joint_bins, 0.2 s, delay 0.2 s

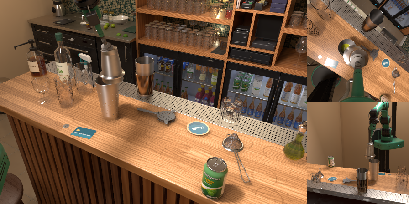R joints 47 27 -17 94 0 54 135, 429 -398 312, 25 -27 -93, -8 -96 26, 0. Torso joints 975. Camera -454 -335 631, 82 -21 -52, -25 -97 0

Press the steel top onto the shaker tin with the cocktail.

124 133 129 122 131 129 126 0 128
